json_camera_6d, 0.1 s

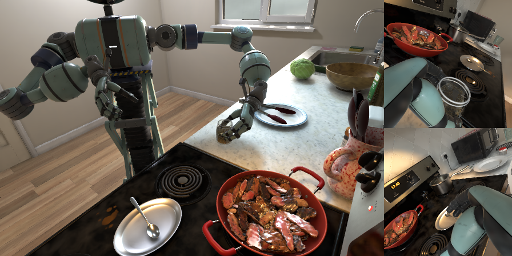R -210 -72 702, 84 54 1, -32 51 -80, 79, tips 15 0 125, 21 94 126, 4 94 125, -12 94 122. L 117 11 806, -79 58 22, -13 -51 85, 52, tips 15 -12 124, 24 -78 125, 6 -80 125, -10 -43 56. Camera 518, -6 -85 -52
{"right": {"position": [-0.210, -0.072, 0.702], "rotation": [0.435, -0.669, -0.603, -0.319, 0.511, -0.798], "gripper": 0.079, "thumb": [0.015, 0.000, 0.125], "index": [0.021, 0.094, 0.126], "middle": [0.004, 0.094, 0.125], "ring": [-0.012, 0.094, 0.122]}, "left": {"position": [0.117, 0.011, 0.806], "rotation": [-0.603, -0.639, -0.477, -0.131, -0.511, 0.850], "gripper": 0.052, "thumb": [0.015, -0.012, 0.124], "index": [0.024, -0.078, 0.125], "middle": [0.006, -0.080, 0.125], "ring": [-0.010, -0.043, 0.056]}}

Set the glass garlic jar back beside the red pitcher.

{"right": {"position": [-0.210, -0.072, 0.702], "rotation": [0.435, -0.669, -0.603, -0.319, 0.511, -0.798], "gripper": 0.079, "thumb": [0.015, -0.001, 0.125], "index": [0.021, 0.094, 0.126], "middle": [0.004, 0.094, 0.125], "ring": [-0.012, 0.094, 0.122]}, "left": {"position": [0.139, 0.017, 0.785], "rotation": [-0.584, -0.590, -0.557, -0.294, -0.486, 0.823], "gripper": 0.037, "thumb": [0.017, -0.042, 0.118], "index": [0.023, -0.063, 0.122], "middle": [0.006, -0.064, 0.121], "ring": [-0.010, -0.043, 0.056]}}
